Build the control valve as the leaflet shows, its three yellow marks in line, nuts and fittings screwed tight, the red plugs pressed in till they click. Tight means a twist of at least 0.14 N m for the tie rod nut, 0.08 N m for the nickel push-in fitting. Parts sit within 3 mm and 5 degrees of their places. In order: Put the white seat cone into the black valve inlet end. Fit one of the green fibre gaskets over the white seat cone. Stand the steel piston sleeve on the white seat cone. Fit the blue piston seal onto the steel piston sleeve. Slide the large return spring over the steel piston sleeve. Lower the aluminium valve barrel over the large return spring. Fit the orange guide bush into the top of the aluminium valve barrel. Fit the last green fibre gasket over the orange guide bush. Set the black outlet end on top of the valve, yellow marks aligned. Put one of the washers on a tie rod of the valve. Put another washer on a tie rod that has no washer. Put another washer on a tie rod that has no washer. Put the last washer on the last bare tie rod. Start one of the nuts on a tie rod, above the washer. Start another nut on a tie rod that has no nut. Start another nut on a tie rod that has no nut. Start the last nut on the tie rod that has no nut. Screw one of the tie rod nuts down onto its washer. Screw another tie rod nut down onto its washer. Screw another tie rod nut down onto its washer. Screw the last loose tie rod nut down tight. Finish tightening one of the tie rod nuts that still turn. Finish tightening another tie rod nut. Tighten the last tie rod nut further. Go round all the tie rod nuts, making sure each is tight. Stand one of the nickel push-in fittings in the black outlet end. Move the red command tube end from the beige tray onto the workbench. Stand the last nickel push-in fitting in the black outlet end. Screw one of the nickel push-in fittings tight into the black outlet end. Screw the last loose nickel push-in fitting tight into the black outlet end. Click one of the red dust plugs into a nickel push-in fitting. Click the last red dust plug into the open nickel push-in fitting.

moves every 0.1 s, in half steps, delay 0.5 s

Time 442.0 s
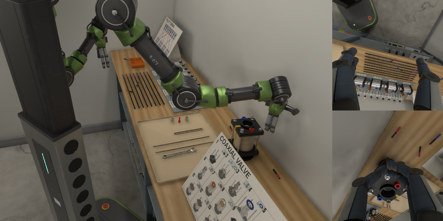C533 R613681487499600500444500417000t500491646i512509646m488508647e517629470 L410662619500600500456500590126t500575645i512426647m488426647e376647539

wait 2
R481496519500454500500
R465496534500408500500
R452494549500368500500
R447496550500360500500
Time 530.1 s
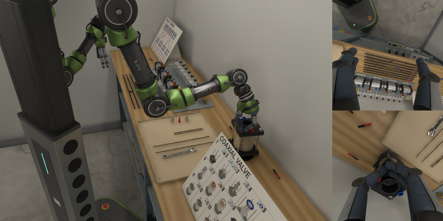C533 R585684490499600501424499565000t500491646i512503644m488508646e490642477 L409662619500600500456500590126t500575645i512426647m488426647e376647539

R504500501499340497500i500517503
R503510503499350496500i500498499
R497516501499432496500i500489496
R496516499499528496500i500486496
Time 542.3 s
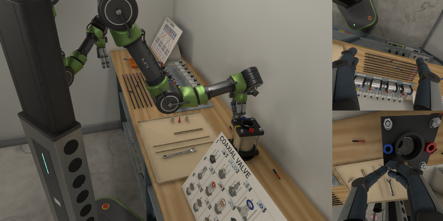C533 R581683512500600500521500402000t500491645i512509647m488507645e501638477 L409662619500600500456500590126t500575645i512426647m488426647e376647539

R493490502501396498500m500505503
R496486507503356499500m500499499
R494496506503340499500m500496497
R491508501504350499500
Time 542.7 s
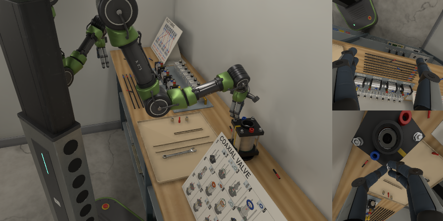C533 R582682513499600499436498423000t500491645i512509647m488508647e491642477 L409662619500600500456500590126t500575645i512426647m488426647e376647539

R493516496504430501500
R498516495502526501500m500499499
R503512499501606503500
R504508506500646500500m500502502
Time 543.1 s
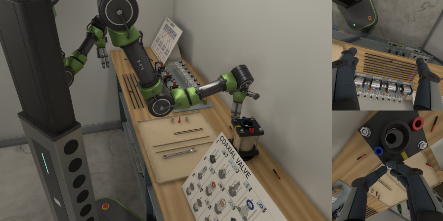C533 R581682513500600498477498403002t500491645i512508647m488511649e493642477 L409662619500600500456500590126t500575645i512426647m488426647e376647539

R504502506502662501500m500506504
R506500502503650499500
R501496498503570497500m500506504
R494490498503474497500m500506504
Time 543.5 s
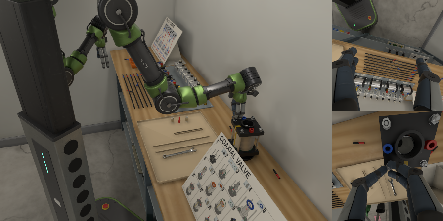C533 R581683512500600499509499400000t500491645i512508647m488506645e500639477 L409662619500600500456500590126t500575645i512426647m488426647e376647539

R493488502501396498500
R496484507503356499500i500499500m500498499
R494496504503340499500m500496498
R494508500504350499500
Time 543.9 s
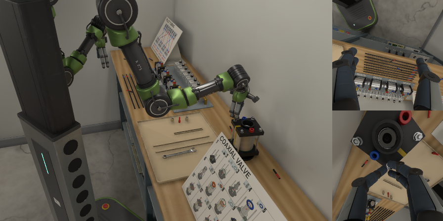C533 R582683513498600499436498423000t500491645i512508647m488508646e491642477 L409662619500600500456500590126t500575645i512426647m488426647e376647539

R495516496504430499500m500498498
R498516495502526501500
R503508499502606501500m500498499
R505500504500648500500m500498499
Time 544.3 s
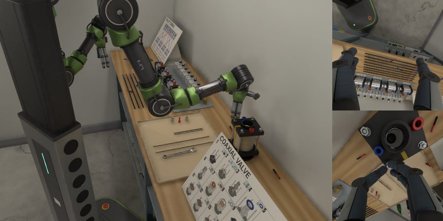C533 R581682513499600498467498406003t500491645i512508647m488512649e493642477 L409662619500600500456500590126t500575645i512426647m488426647e376647539

R505496504501662498500t500501500i500501500m500498500
R506492502501652496500m500497500
R501488498503570497500t500502500
R496484499503474497500i500501500
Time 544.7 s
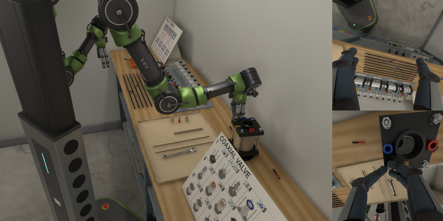C533 R581684513500600499510499400000t500491645i512508647m488508646e499639477 L410662619500600500456500590126t500575645i512426647m488426647e376647539

R495482502503396499500
R497484508503356499500t500499500m500501500
R496496505503340499500i500499500m500502500
R494510500504350499500
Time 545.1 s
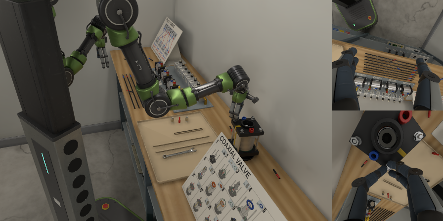C533 R581684513498600498442498418000t500491645i512508647m488508647e490642477 L409662619500600500456500590126t500575645i512426647m488426647e376647539

R492516497504430501500
R497516497502526501500
R502510501500606500500m500502501
R505506504500646500500m500504503
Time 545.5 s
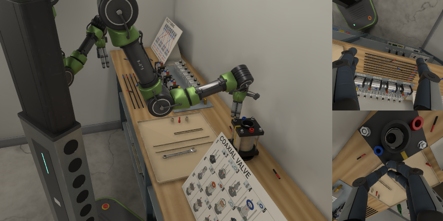C533 R581682513500600499477498403000t500492645i512509647m488506646e493642477 L409662619500600500456500590126t500575645i512426647m488426647e376647539

R505502504502662501500m500505504
R504500501503652499500m500505504
R498496499503572497500m500505504
R494492498503476497500m500506504
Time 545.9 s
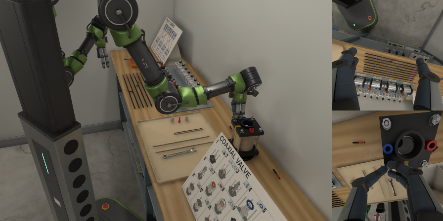C533 R581683513500600499510499400000t500491645i512508647m488506645e500639477 L409662619500600500456500590126t500575645i512426647m488426647e376647539

R495488502503396497500m500502501
R496486507503356499500i500501501m500498498
R496496505503340499500m500496497
R494508500503350499500
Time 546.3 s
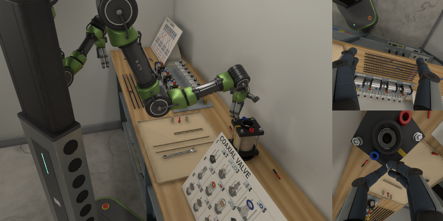C533 R582682513498600499436498423000t500491645i512508647m488508647e491642477 L409662619500600500456500590126t500575645i512426647m488426647e376647539

R495516496504430499500
R498516495502526501500
R502512501502606501500
R504506506500648500500i500500499m500502502
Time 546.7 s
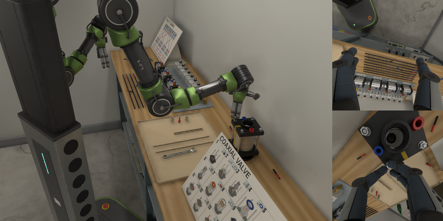C533 R581682513500600499477499403001t500491645i512508647m488510648e493642477 L409662619500600500456500590126t500575645i512426647m488426647e376647539

R504504506502662501500m500504504
R504500501503652499500
R501496498503570497500m500504504
R494492498503476497500m500506504
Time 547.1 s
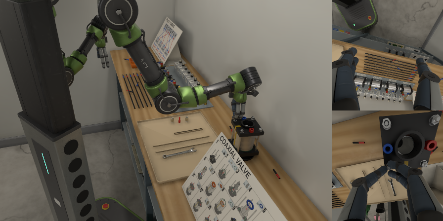C533 R581683512500600499510499400000t500491645i512508647m488506645e500639477 L409662619500600500456500590126t500575645i512426647m488426647e376647539

R495488502503396497500m500506503
R496486505503356499500i500500501m500500499
R496496505503340499500m500497498
R494508500503350499500m500496497
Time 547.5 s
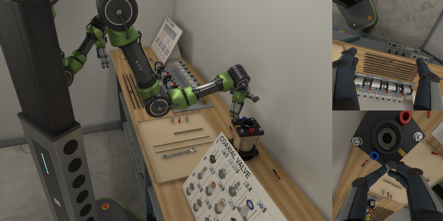C533 R582683513498600499436498423000t500491645i512508646m488507647e491642477 L409662619500600500456500590126t500575645i512426647m488426647e376647539

R495516496504432499500
R498516495503526499500
R504512501502606501500
R506506506500646500500
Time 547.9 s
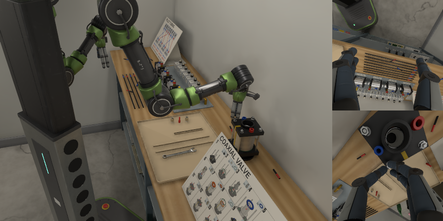C533 R581682513499600499477499403002t500491645i512508647m488511649e493642477 L409662619500600500456500590126t500575645i512426647m488426647e376647539

R505504504500662500500m500503503
R504502499503652499500m500503504
R502494501503572497500
R499482504504476495500m500501501
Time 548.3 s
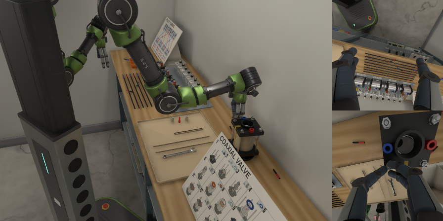C533 R581683512500600500510499400000t500491645i512508647m488507645e500639477 L409662619500600500456500590126t500575645i512426647m488426647e376647539

R496484501503396497500m500499499
R492488497503364499500i500499499m500497497
R492494497503388499500m500498498
hold
